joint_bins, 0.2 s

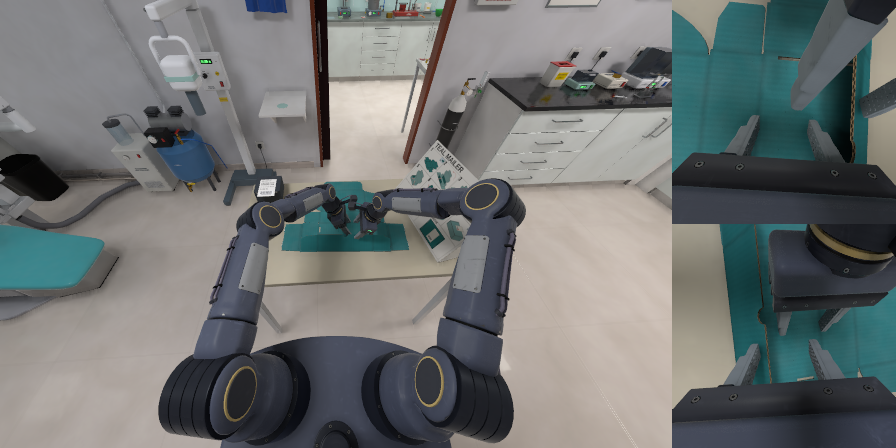R joints 12 63 23 80 -37 33 -67, 598 -87 65, 19 34 -92, 98 -1 20, 62. L joints -3 89 24 39 -23 55 -73, 643 -54 18, 0 -44 -90, -100 0 0, 61. Torso joints 584. Base. Head 0 52. Camera 47 0 791, 62 0 -78, 0 -100 0

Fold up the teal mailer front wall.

128 129 128 127 128 128 127 143 128 128 128 128 128 128 128 143 128 128 128 128 128 128
